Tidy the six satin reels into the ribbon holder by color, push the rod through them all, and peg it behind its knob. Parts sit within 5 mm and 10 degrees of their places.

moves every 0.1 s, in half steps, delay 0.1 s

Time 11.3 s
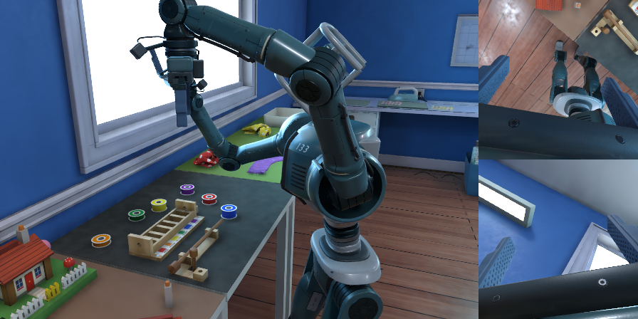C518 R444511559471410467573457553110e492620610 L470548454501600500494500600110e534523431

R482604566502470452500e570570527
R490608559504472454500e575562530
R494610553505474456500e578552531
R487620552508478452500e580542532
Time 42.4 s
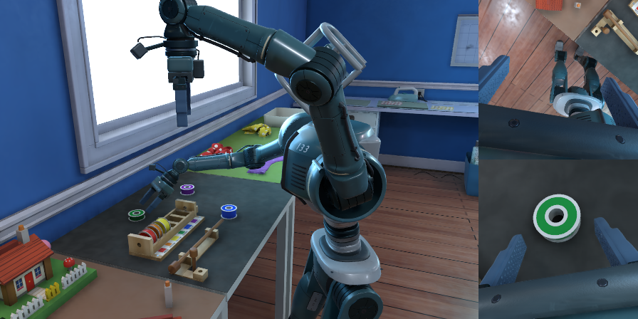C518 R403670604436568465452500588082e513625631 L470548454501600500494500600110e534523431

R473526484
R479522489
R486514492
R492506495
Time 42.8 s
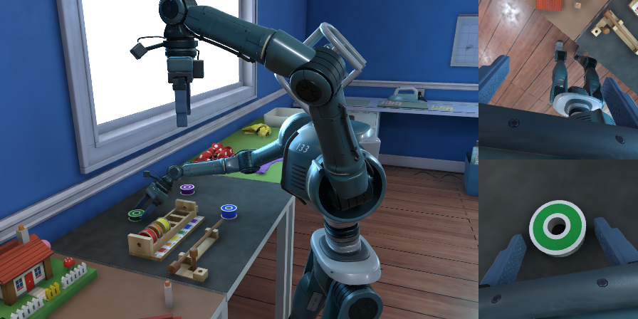C518 R398675601436568465452500588082e508628625 L470548454501600500494500600110e534523431

hold
hold
hold
R500500500502500499476
hold
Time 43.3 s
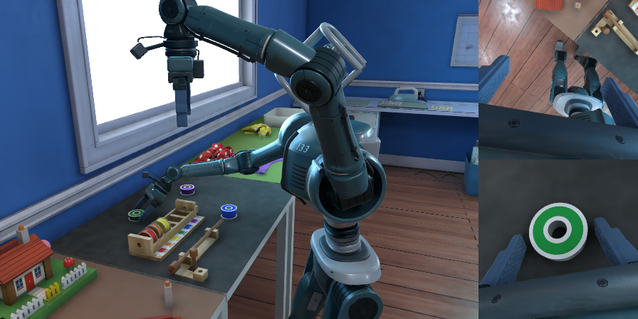C518 R397676601436568465452500588082e507628623 L470548454501600500494500600110e534523431

R500500500500500500500
hold
hold
hold
R500500500500500500494
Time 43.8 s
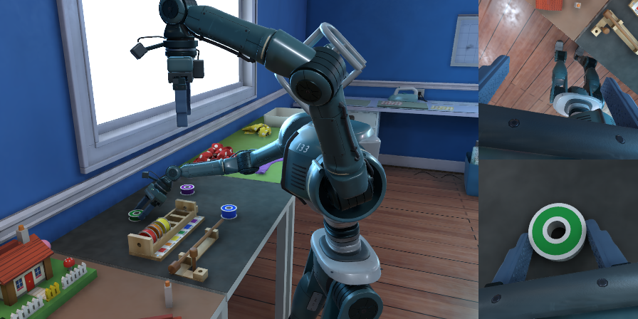C518 R397676601436568465452500588063e507628623 L470548454501600500494500600110e534523431

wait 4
R500484500
R502466499497504497500
R506444498486518486500
R509434495476532475500
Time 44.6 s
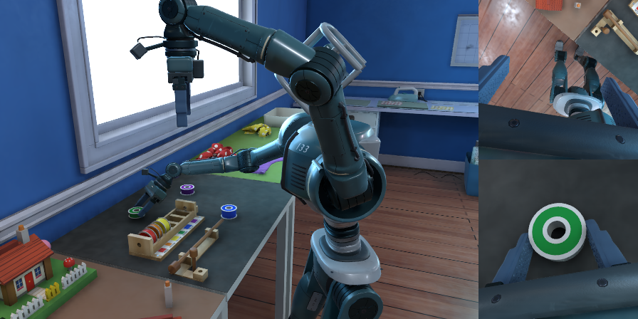C518 R397671601436569466455502589063e507627624 L470548454501600500494500600110e534523431

R514432491467546463500
R520438486461554457500
R527442479457558454500e488468507
R533448473457558454500
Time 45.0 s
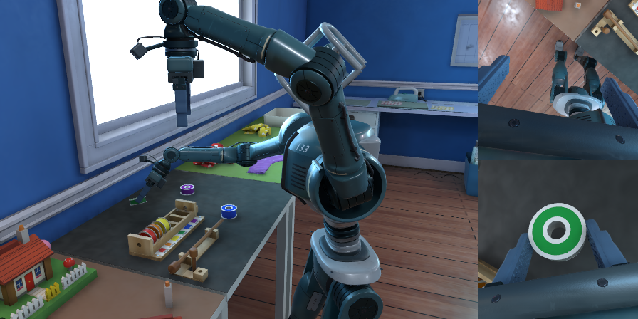C518 R400659599443576469486528595063e506621627 L470548454501600500494500600110e534523431

R539454466457558452500
R546462462457558452500
R548468457457558452500
R552476455457560454500
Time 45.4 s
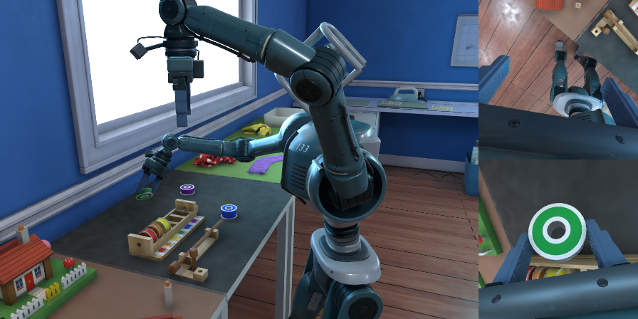C518 R409648592458584465543552573063e504616628 L470548454501600500494500600110e534523431

R552484451457560454500
R552488451457558452500
R552494451455558453500e517510511
R554500450457558454500
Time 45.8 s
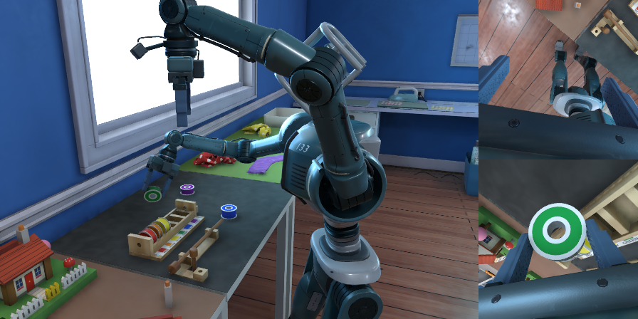C518 R419645583468584456580549536063e506618629 L470548454501600500494500600110e534523431

R551512453457558454500
R545522455457558454500
R535540463461554457500
R524552474468544465500
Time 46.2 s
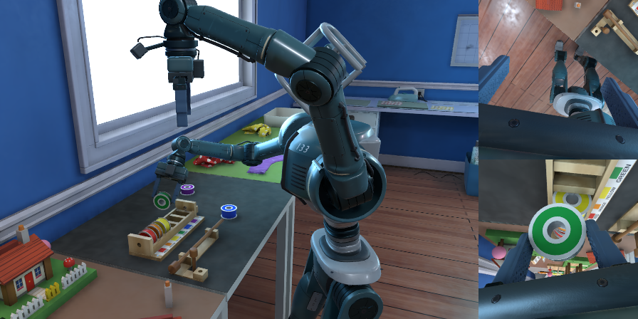C518 R431648572475577442597517481063e511622631 L470548454501600500494500600110e534523431

R514552486479528478500
R506540493492512490500
R502522499
R500510500500500500500
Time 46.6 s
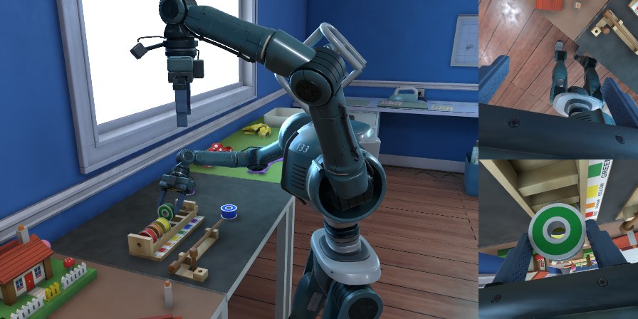C518 R433658569475573437593500463063e516627632 L470548454501600500494500600110e534523431

hold
hold
R500504500500500500500
R500510500
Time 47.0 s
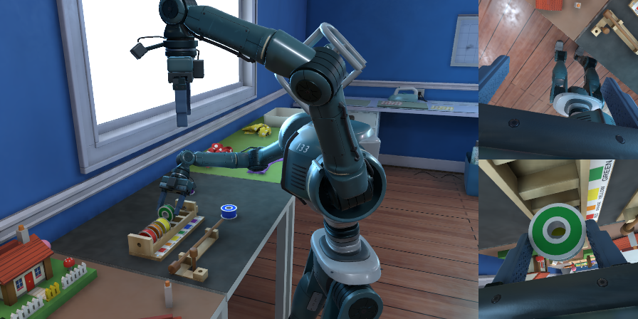C518 R433658569475573437593500463063e517628632 L470548454501600500494500600110e534523431

R500520500
R500524500
R502526499
R500526500
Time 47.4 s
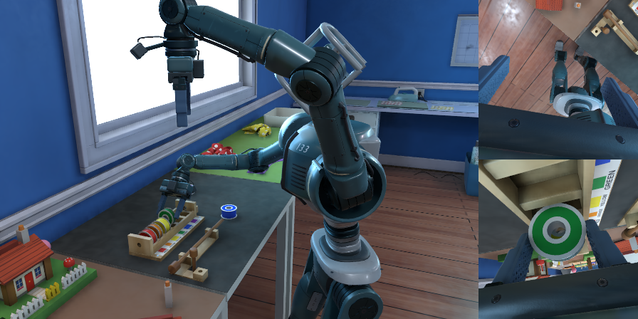C518 R433662569475573437593500463063e517629631 L470548454501600500494500600110e534523431

R500522500
R500514500
R501508502
hold
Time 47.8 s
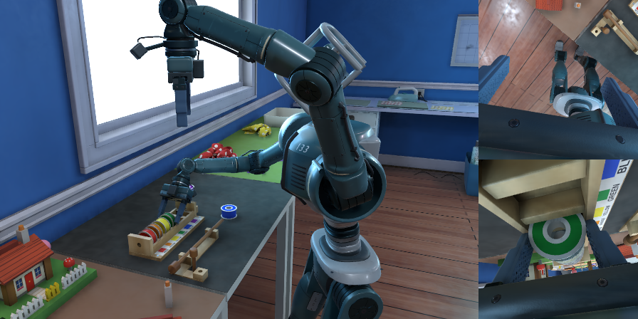C518 R433666569475573437593500463063e518630630 L470548454501600500494500600110e534523431

R500500500
hold
R500500500500500500519
hold
hold
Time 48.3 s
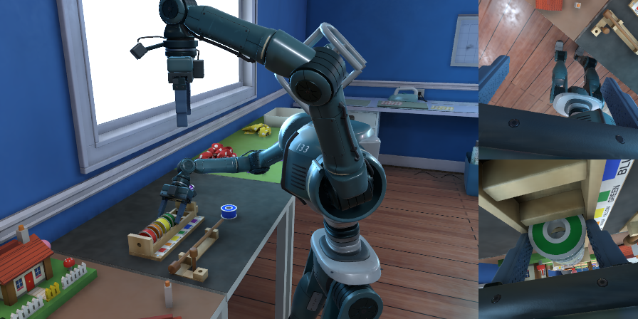C518 R433666569475573437593500463064e518630630 L470548454501600500494500600110e534523431

hold
R500498500
R500484500
R501468502501496504500
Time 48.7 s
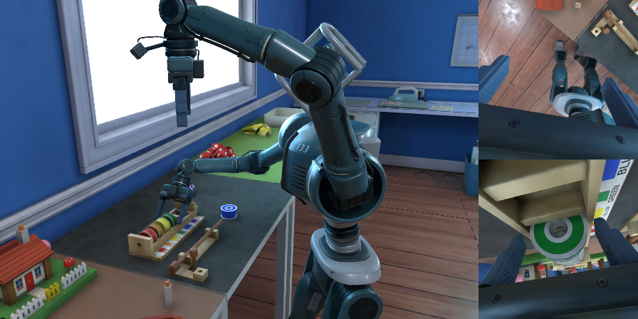C518 R433666569475573437593500463082e518630630 L470548454501600500494500600110e534523431

R509446507504486516500
R516434515507474530500
R526436524510460543500
R533448532511448553500
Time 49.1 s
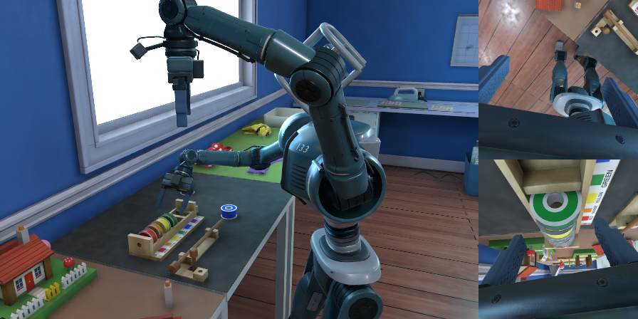C518 R435656571473572436595511472082e519627634 L470548454501600500494500600110e534523431

R539460537513444557500
R541470540513444559500
R542478540513444559500
R545484541513444559500
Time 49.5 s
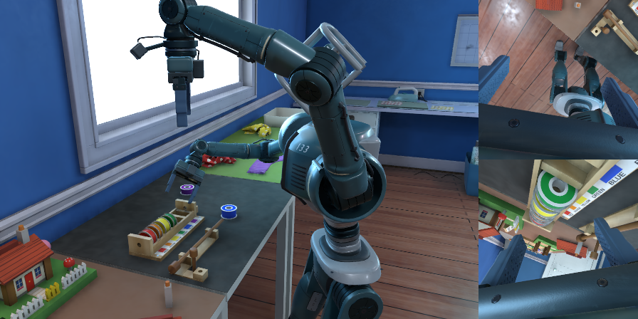C518 R444647579470565430583554515082e529622641 L470548454501600500494500600110e534523431

R548488542513444559500
R548492542513442559500
R548494542513442559500
R546498545513444559500
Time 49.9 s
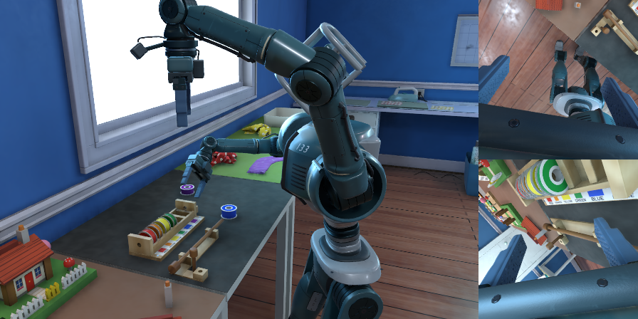C518 R453644587473560425547577544082e540618646 L470548454501600500494500600110e534523431

R548502544513444559500
R550504543513444559500
R550506543513444559500
R551508545513442559500e527520492
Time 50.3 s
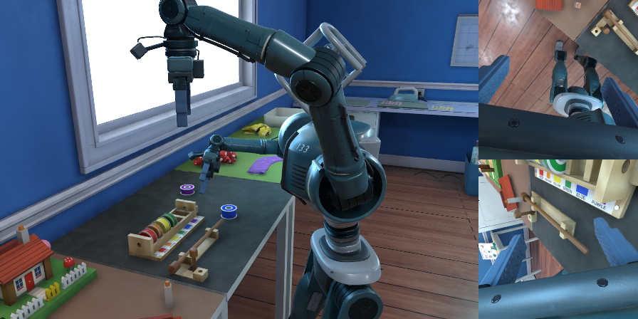C518 R464644598480556420483579559082e549619647 L470548454501600500494500600110e534523431

R550510543515442558500
R549514541515444558500
R549518541513444559500
R551524541513444559500
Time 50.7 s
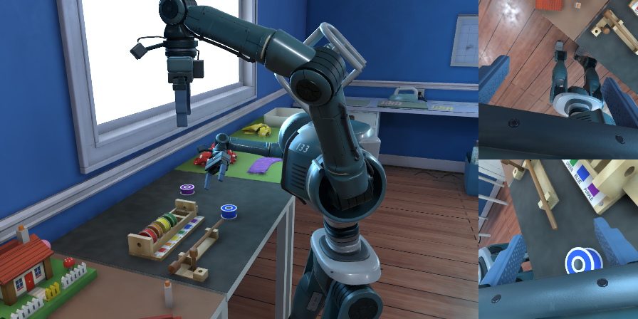C518 R475646607488557419431555548082e554624645 L470548454501600500494500600110e534523431

R550532537513444559500
R548542531515444556500e522516490
R539554520512452551500e525502497
R531562508511462541500e525500497
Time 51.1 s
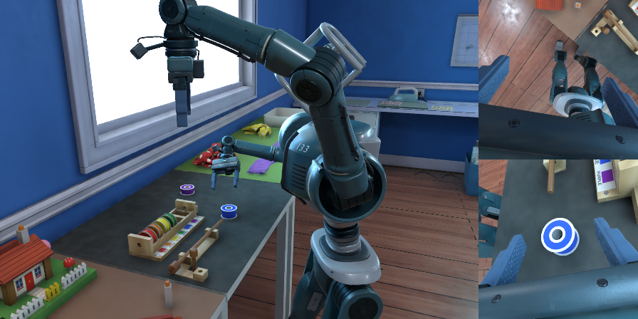C518 R485653614496561421403516517082e559629642 L470548454501600500494500600110e534523431

R518556497507476525500e515506494
R508540493502488512500
R502522493
hold
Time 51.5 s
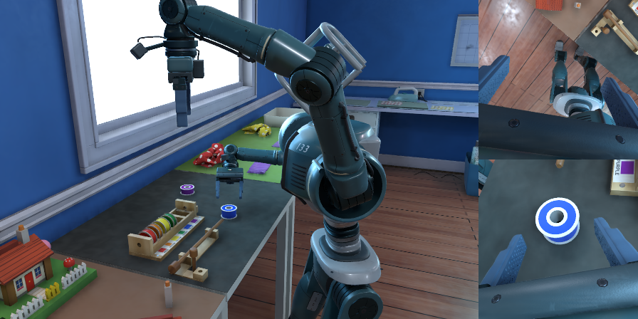C518 R488663614498563422400500503082e563630641 L470548454501600500494500600110e534523431

hold
hold
R500508496
R500516489
R501528480
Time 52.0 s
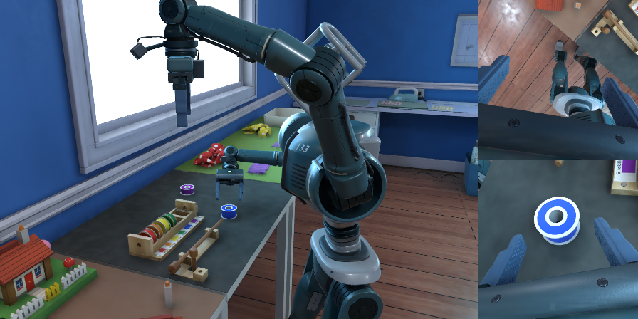C518 R488664613498563422400500503082e563631641 L470548454501600500494500600110e534523431

R501536474
R500538472
R501534474502500499500
R500526477
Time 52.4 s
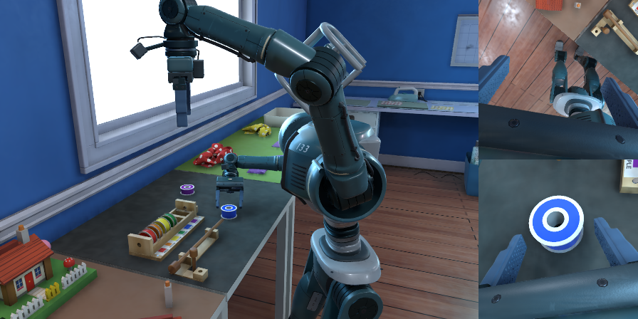C518 R488671608498563422400500503082e563634638 L470548454501600500494500600110e534523431

R500518483
R499510492
hold
hold
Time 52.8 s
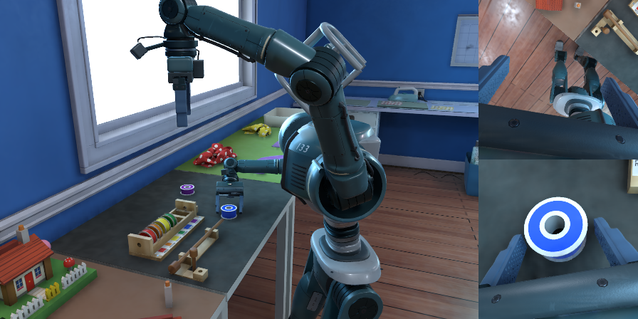C518 R488675605498563423400500503082e564636637 L470548454501600500494500600110e534523431

hold
R500500500500500500477
hold
hold
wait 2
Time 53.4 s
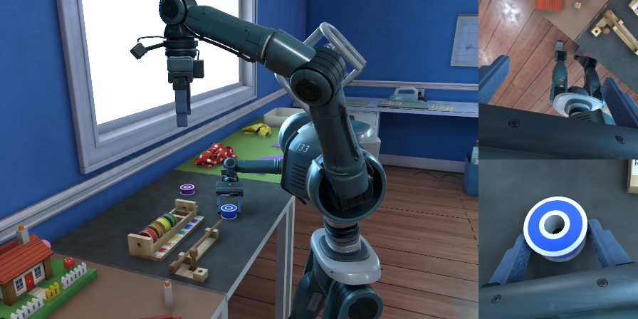C518 R488675605498563423400500503068e564636637 L470548454501600500494500600110e534523431

hold
R500500500500500500495
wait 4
R500484500499502498500
R499464498498506494500
R492444496495520481500
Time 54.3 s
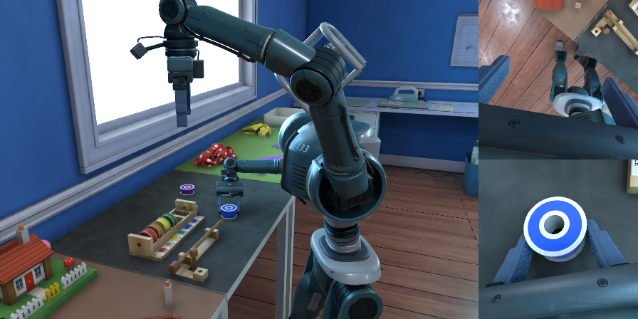C518 R488675605498563423400500503062e564635637 L470548454501600500494500600110e534523431

R485434493491536465500
R477436489488550451500
R473444484487558443500e495476517
R467452480486560439500e492474518
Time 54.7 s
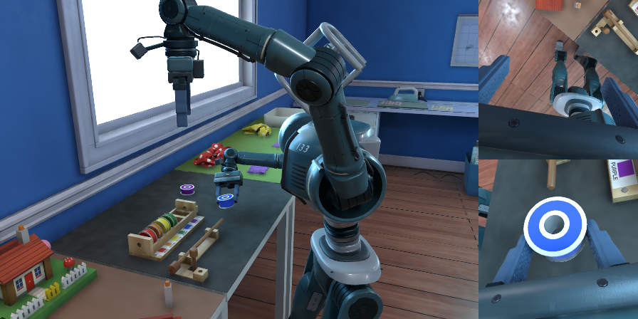C518 R485662603493560421406523526062e564632639 L470548454501600500494500600110e534523431

R460458479486562439500e487474518
R456464478486562439500
R453470477486562439500
R450476476486562439500
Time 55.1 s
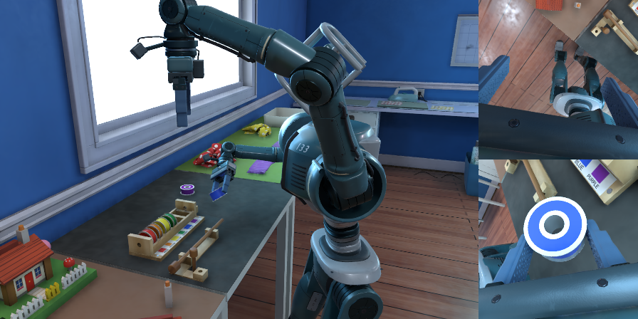C518 R477653599484558420444561556062e561626643 L470548454501600500494500600110e534523431

R449480476486562439500
R449484476486562439500
R448486475486564439500
R448490475486564439500
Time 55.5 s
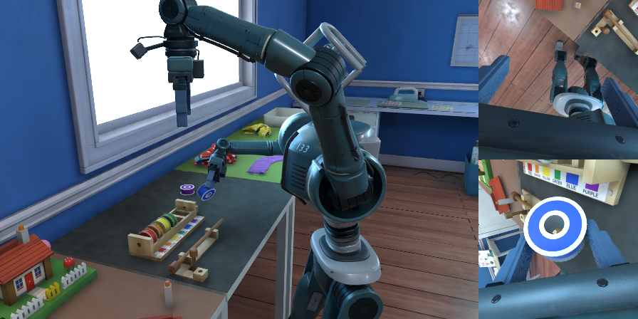C518 R467649594476560424504579561062e554619647 L470548454501600500494500600110e534523431

R449494476487562441500
R447496477486562439500e448490498
R447498477486562439500e445528484
R450500474486562439500e440538475
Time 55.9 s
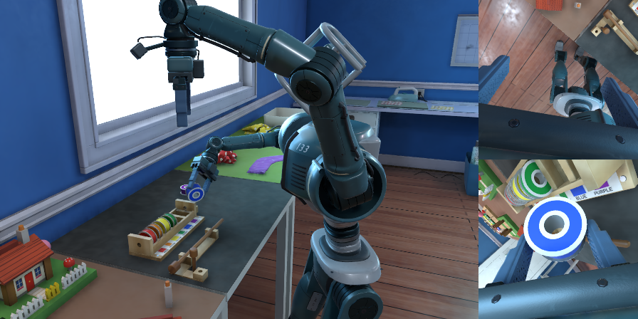C518 R458647589471565430555571544062e544610649 L470548454501600500494500600110e534523431

R450504476486562439500
R450508474486564439500
R452516475486562439500
R455528476488556445500
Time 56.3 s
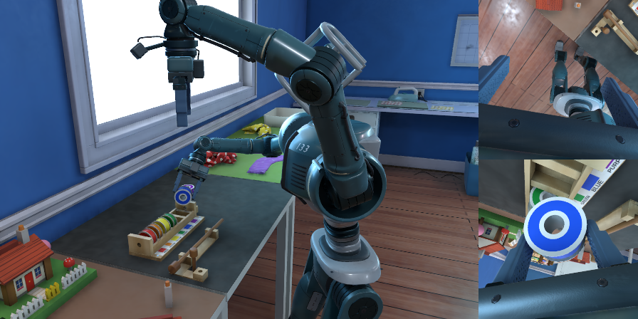C518 R447648584471572437591540504062e531618644 L470548454501600500494500600110e534523431

R460540479491548452500
R475544486495532470500
R490538495497516486500
R498524501499506496500
